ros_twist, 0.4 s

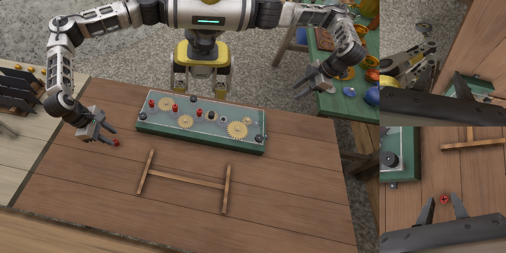R 475 -330 901, -1 42 -91, 100 0 -1, 37. L 257 372 947, -3 -37 -93, 100 -9 0, 48. Base. Camera 809 -50 1559, -51 0 -86, -4 100 2

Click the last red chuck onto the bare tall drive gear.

right_twist: {linear: {x: -0.002, y: -0.001, z: -0.022}, angular: {x: 0.00, y: 0.00, z: -0.02}}
right_gripper: {position: 0.037}
left_twist: {linear: {x: 0.000, y: 0.000, z: 0.000}, angular: {x: 0.00, y: 0.00, z: 0.00}}
left_gripper: {position: 0.048}
cmd_vel: {linear: {x: 0.000, y: 0.000}, angular: {z: 0.000}}
